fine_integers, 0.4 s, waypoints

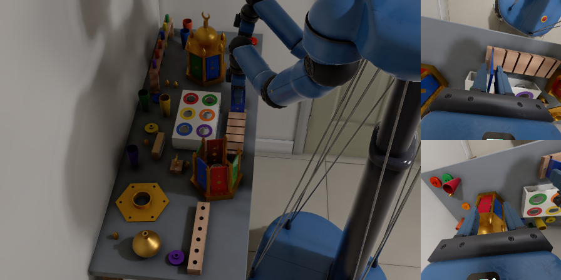R 467 -379 213, 22 -9 -97, -21 97 -14, 54. L 416 -208 101, 0 0 -100, -25 97 0, 21. Base. Camera -1 1154 1404, 24 -63 -73, -93 -36 0
46693,-37868,21294,-3401,29019,-1774,5421,41566,-20836,10092,3909,-31165,29,2072,0,0,0

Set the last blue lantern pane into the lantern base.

46700,-37867,21293,-3401,29018,-1773,5421,41581,-20869,10053,3913,-31166,31,0,3,2,1
